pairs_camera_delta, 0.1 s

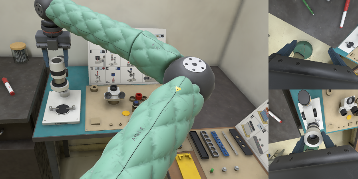R -290 -98 816, -10 79 60, 98 -3 20, 56. L -619 -55 697, -9 80 59, 90 -19 40, 110. Camera 680, 10 -80 -59

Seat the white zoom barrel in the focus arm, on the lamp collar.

R: position x=+0 y=+1 z=+1 grip=-10 | L: position x=+0 y=+0 z=+0
